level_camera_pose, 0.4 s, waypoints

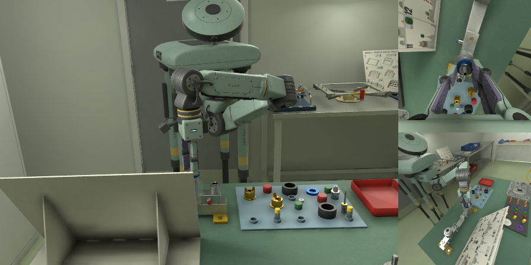R -38 417 932, 0 100 0, -24 0 97, 31. Base. Camera 1425, -2 32 95, 100 5 0
R490604483500600500476500597031 B500500500

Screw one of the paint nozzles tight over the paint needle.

R490604483500600500410500545031
